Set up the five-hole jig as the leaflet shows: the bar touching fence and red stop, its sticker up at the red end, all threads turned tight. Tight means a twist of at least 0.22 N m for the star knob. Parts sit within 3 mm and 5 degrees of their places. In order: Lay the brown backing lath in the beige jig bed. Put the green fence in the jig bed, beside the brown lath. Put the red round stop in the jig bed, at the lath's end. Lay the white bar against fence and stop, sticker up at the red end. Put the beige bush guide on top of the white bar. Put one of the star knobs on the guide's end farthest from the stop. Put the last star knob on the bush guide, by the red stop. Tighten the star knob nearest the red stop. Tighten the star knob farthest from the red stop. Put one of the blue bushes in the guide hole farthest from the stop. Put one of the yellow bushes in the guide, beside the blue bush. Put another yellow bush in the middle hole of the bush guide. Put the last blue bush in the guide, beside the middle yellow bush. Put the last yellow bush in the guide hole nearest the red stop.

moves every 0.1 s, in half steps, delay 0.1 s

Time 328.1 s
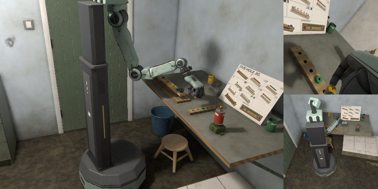C526 R595692639503600497573496431007t522537628i524572631m508554576r487552568e492666682

R463470594501474502500
R462476596501474502500
R462480596501474502500
R460482597501472502500
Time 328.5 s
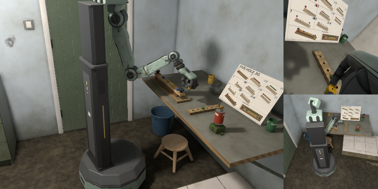C526 R587686660504600497584495447007t522537628i524572631m508554576r487552568e483669688

R459484595500472500500
R460488597500472500500
R460490597501472502500
R460490597504472502500
